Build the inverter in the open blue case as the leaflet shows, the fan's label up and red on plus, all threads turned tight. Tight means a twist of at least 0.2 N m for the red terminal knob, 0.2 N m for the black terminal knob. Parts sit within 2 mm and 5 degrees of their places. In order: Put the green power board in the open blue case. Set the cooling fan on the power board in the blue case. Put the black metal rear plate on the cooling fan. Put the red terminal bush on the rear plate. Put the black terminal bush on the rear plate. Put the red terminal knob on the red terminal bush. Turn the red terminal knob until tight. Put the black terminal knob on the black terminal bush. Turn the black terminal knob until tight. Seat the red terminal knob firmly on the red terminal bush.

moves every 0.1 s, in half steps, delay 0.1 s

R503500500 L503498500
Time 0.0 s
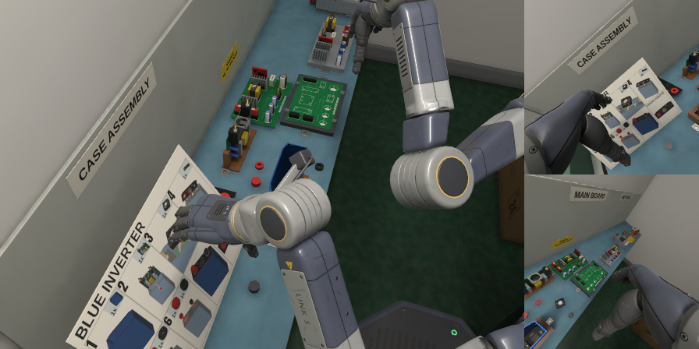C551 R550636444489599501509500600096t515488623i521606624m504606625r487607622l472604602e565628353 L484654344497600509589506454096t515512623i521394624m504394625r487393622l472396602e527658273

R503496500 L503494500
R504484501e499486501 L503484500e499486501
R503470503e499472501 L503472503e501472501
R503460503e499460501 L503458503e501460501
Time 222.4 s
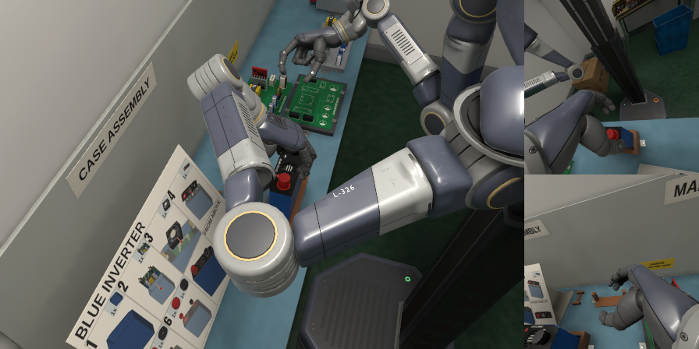C551 R523671468459564435415500553050t515514624i524579625m506580625r490540566l479539560e608672431 L511661382502599488402500480059t515490624i524416626m506416625r490460566l479461559e500613312

L496462462491466498500e517480451
L498464463491468498500e518480452
L498470469493472496500e516484464
L499476477494480498500
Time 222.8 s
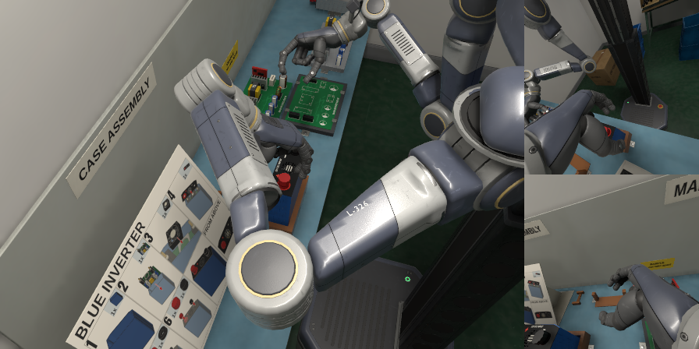C551 R523671468459564435415500553050t515514624i524579625m506580625r490540566l479539560e608672431 L510653374508598483410500457059t515490624i524416626m506416625r490460566l479461559e504610302

L498486487499488499500
L501494496
hold
hold
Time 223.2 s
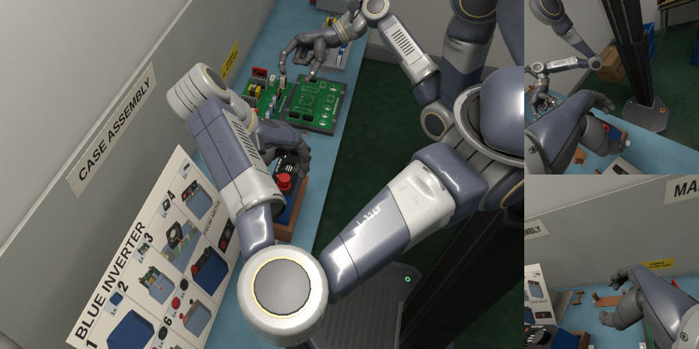C551 R523671468459564435415500553050t515514624i524579625m506580625r490540566l479539560e608672431 L510651371510598483414500450059t515490624i524416626m506416625r490460566l479461559e505609299

hold
hold
hold
hold
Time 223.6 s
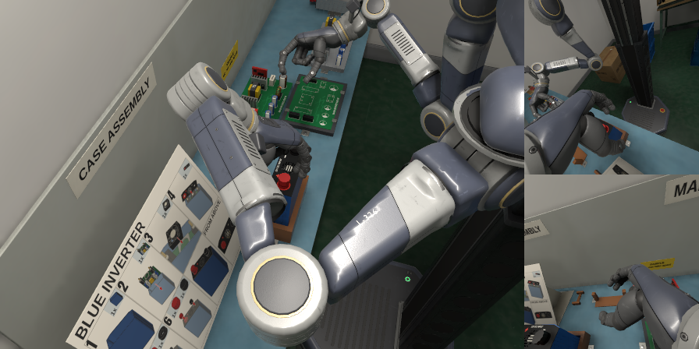C551 R523671468459564435415500553050t515514624i524579625m506580625r490540566l479539560e608672431 L510651371510598483414500450059t515490624i524416626m506416625r490460566l479461559e505609299

hold
hold
hold
hold
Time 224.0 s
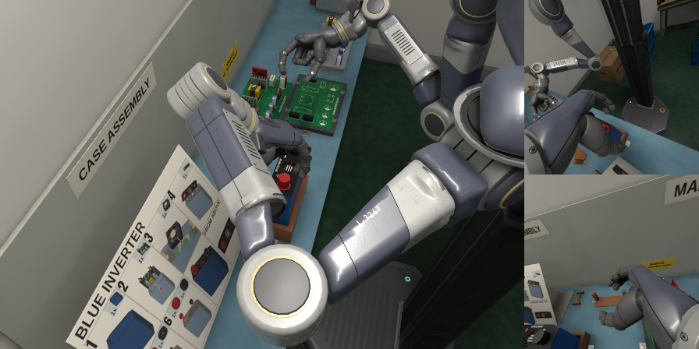C551 R523671468459564435415500553050t515514624i524579625m506580625r490540566l479539560e608672431 L510651371510598483413500450059t515490624i524416626m506416625r490460566l479461559e505609299

done
